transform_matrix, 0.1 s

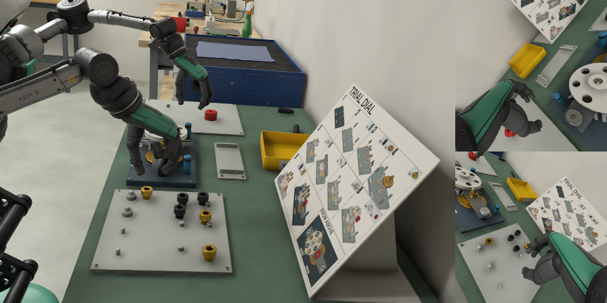R 535 -298 134, -1 1 -100, 90 43 0, 29, tips 15 25 125, 24 69 126, 6 69 126, -10 40 66, -21 39 60. L 615 216 95, -1 0 -100, -93 36 1, 47, tips 15 -15 124, 24 -78 125, 6 -78 125, -10 -40 64, -22 -40 58. Base. Camera 576 -1062 505, 11 91 -40, 99 -8 9
right matrix: -0.433 0.901 -0.009 0.535 0.901 0.433 0.014 -0.298 0.016 -0.002 -1.000 0.134; gripper: 0.029; thumb: 0.015 0.025 0.125; index: 0.024 0.069 0.126; middle: 0.006 0.069 0.126; ring: -0.010 0.040 0.066; little: -0.021 0.039 0.060
left matrix: -0.365 -0.931 -0.015 0.615 -0.931 0.365 0.003 0.216 0.002 0.015 -1.000 0.095; gripper: 0.047; thumb: 0.015 -0.015 0.124; index: 0.024 -0.078 0.125; middle: 0.006 -0.078 0.125; ring: -0.010 -0.040 0.064; little: -0.022 -0.040 0.058
base: 0.000 0.000 0.000

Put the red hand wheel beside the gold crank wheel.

right matrix: -0.433 0.901 -0.009 0.535 0.901 0.433 0.013 -0.298 0.016 -0.003 -1.000 0.134; thumb: 0.015 0.024 0.125; middle: 0.006 0.069 0.125
left matrix: -0.320 -0.947 -0.006 0.640 -0.947 0.320 0.006 0.265 -0.004 0.008 -1.000 0.091; middle: 0.006 -0.077 0.125; ring: -0.010 -0.040 0.065; little: -0.021 -0.040 0.059
